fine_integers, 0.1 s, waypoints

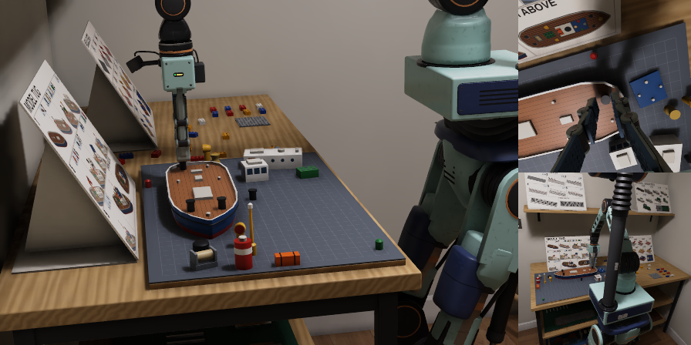R 567 -31 905, 0 0 -100, -1 -100 0, 22. Base. Camera 646 1596 1321, -13 -95 -28, -99 15 -4
56725,-3082,90540,31398,-140,-11,2242,0,0,0

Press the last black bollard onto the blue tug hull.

55867,-2100,91834,31512,-142,-102,2245,-37,-60,2
